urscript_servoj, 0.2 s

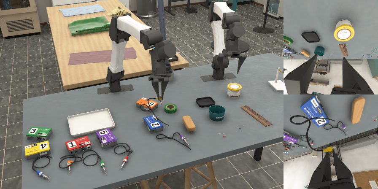R joints 26 18 76 54 107 27, 475 -135 170, 58 -5 -81, 10 100 1, 11. L joints 7 -35 127 55 84 -10, 267 264 142, 52 -17 -84, 32 95 0, 75. Camera 1529 -363 831, -85 12 -51, 17 99 -4
servoj([0.4515, 0.3203, 1.3259, 0.9437, 1.8755, 0.4654]) # right
rq_move(216) # right
servoj([0.1192, -0.6098, 2.2201, 0.9655, 1.4604, -0.1731]) # left
rq_move(0) # left

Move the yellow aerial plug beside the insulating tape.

servoj([0.5522, 0.2532, 1.4029, 0.9912, 1.9358, 0.5952]) # right
rq_move(250) # right
